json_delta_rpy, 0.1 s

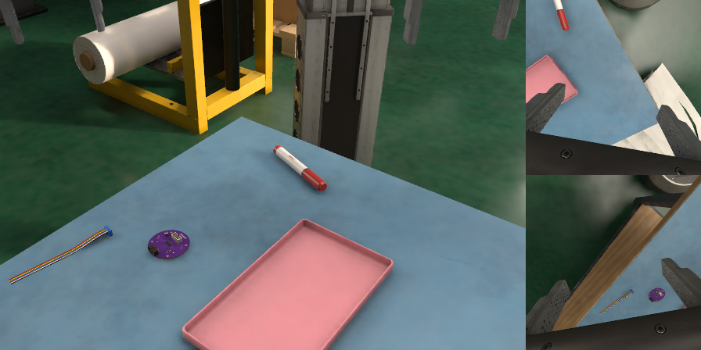R 332 -566 238, 5 8 -100, -9 99 8, 110. L 527 -31 283, 0 0 -100, 0 100 0, 110. Camera 1177 -363 548, -81 10 -58, 13 99 0

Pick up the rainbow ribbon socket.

{"right": {"position": {"x": -0.6, "y": -0.5, "z": -11.2}, "rotation": {"roll": 1.2, "pitch": -0.8, "yaw": 2.4}}}
